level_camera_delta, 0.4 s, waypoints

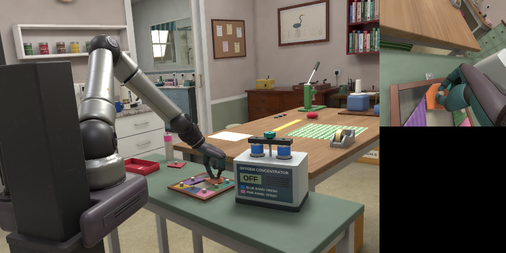R 62 418 1163, -1 100 0, 100 1 3, 1, tips 15 34 124, 16 56 126, 7 44 68, -10 42 60, -22 40 55. Camera 451, -2 19 98, 100 8 0

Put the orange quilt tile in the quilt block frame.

R500502500500500500499t500505498i501496499m500500500r500500500l500500499
